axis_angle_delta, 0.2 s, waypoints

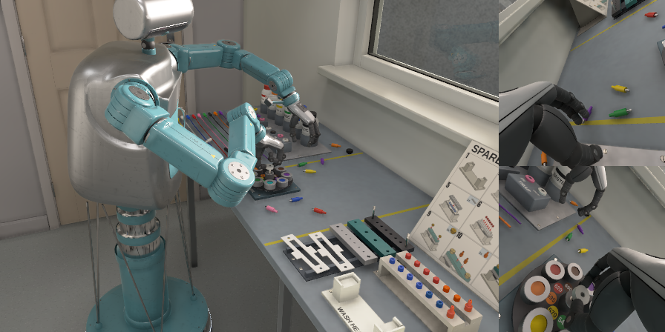R 437 2 58, 0 0 -100, 91 42 0, 11, tips 18 28 107, 17 64 108, 6 45 63. L 561 197 72, 0 0 -100, -86 50 0, 44, tips 15 -17 124, 24 -76 126, 7 -76 126. Base. Camera 362 -1306 725, 1 89 -45, 100 0 1

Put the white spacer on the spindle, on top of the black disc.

right position: 0.0 0.0 -0.6; gripper: 0.0; thumb: 0.0 0.4 -0.2; index: 0.1 -0.7 -0.3; middle: 0.0 0.0 0.0
left position: 0.0 0.0 0.0; gripper: 4.4; thumb: -0.1 0.0 0.0; index: 0.0 -0.1 0.0; middle: 0.0 0.0 0.0
base: 0.0 0.0 0.0
